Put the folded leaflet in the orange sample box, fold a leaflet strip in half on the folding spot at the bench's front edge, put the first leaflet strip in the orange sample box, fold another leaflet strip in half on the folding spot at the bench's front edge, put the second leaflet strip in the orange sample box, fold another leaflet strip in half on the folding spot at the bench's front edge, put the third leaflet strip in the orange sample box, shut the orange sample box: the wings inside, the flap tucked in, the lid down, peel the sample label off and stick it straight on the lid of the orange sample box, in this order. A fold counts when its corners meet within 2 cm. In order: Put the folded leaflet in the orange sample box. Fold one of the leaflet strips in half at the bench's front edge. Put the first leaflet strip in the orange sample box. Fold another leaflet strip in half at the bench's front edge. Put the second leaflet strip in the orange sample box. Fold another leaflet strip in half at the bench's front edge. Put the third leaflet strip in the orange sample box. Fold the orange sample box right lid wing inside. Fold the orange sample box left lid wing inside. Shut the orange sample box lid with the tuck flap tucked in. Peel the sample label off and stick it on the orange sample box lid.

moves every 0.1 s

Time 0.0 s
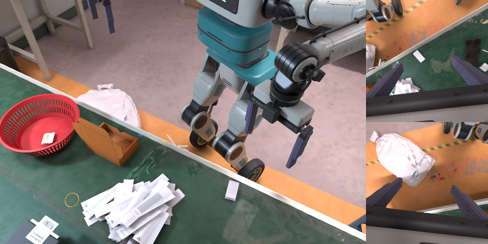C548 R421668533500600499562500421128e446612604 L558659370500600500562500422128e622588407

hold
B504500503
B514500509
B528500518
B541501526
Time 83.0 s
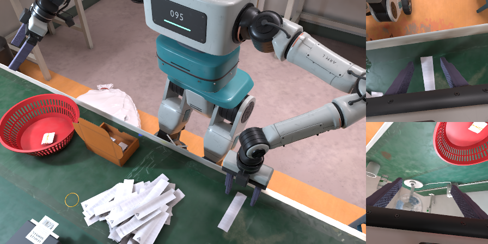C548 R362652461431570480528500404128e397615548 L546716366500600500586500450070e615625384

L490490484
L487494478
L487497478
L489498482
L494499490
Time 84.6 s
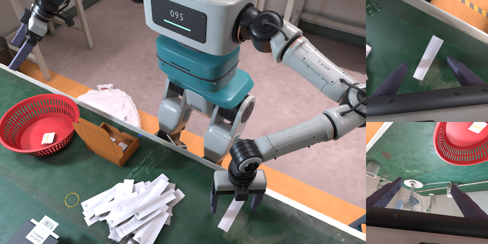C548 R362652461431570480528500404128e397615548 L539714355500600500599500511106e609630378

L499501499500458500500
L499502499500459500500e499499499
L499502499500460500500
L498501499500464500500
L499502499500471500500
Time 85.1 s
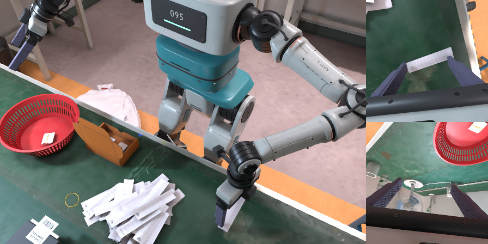C548 R362652461431570480528500404128e397615548 L539714354500600501566499575106e608630378

L499504499499480500500
L499507500500488500500
L500510501500495500500
L501511500500499500460
L501507500500500500460
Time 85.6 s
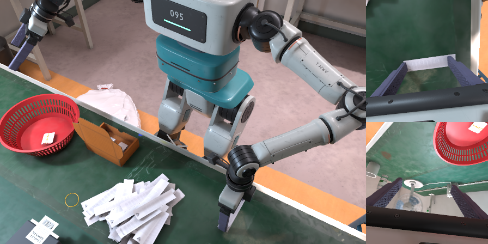C548 R362652461431570480528500404128e397615548 L539718354500600500553500585106e607632378

L501503500500500500490
L500503500500501500490
L500503500500501500490
L500503500500500500490
L501503501500500500490
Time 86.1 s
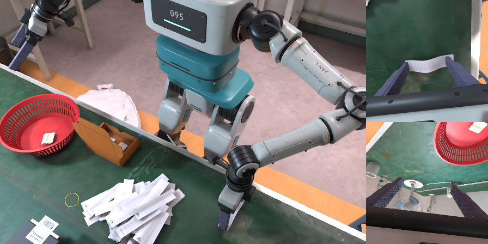C548 R362652461431570480528500404128e397615548 L538718354500600500553500585096e607632378

L501503500500500500490
L501503500500500500490
L501503500500500500490
L501503500500501500491
L501503500500501500490
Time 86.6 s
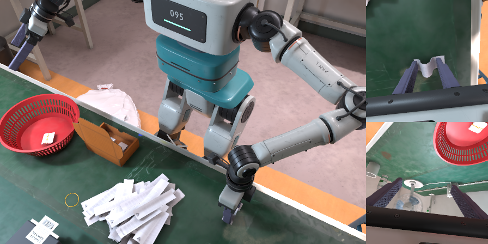C548 R362652461431570480528500404128e397615548 L538718354500600500554500584049e607632378

hold
hold
L501503500500500500497
L501498500
L501494501500500500540
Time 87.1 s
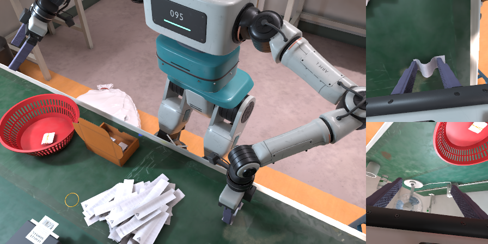C548 R362652461431570480528500404128e397615548 L539717354500600500554500584052e607632378

L502490504500500500540
L505489507500500500540
L506489508500500500540
L505491508500500500540
L502495505500500500537
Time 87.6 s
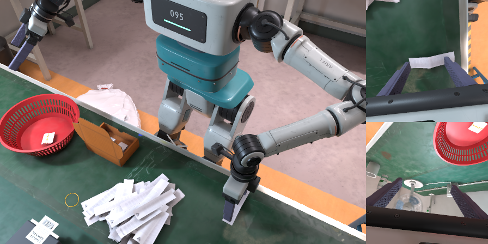C548 R362652461431570480528500404128e397615548 L541712357500600500553500585089e611628380

L501498502
hold
hold
hold
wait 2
L502505503500500500485
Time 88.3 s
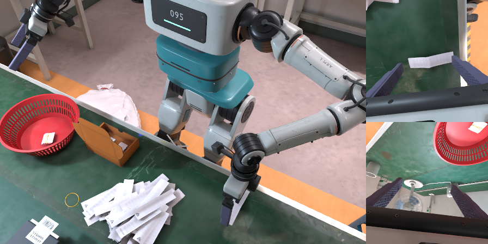C548 R362652461431570480528500404128e397615548 L541712358500600500553500585128e611628380

L503510506
L503512505500499500500
L502511503
L501510501
L500509500500500500460
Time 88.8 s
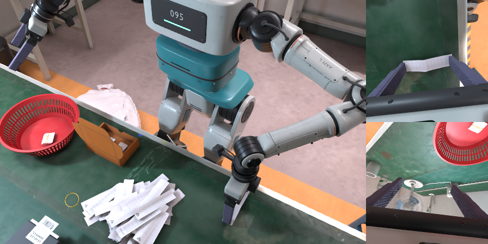C548 R362652461431570480528500404128e397615548 L542718360500600500553500585113e611629381

L500505500500500500460
L500503501500500500490
L501504500500500500490
hold
hold
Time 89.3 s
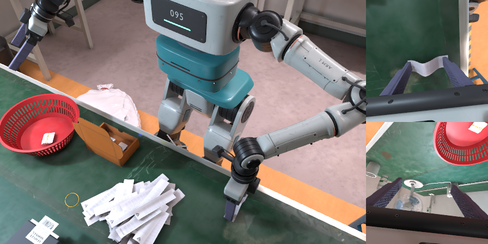C548 R362652461431570480528500404128e397615548 L542718360500600500553500585074e611629380

hold
L501503500500500500497
hold
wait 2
L501501500
L500498500
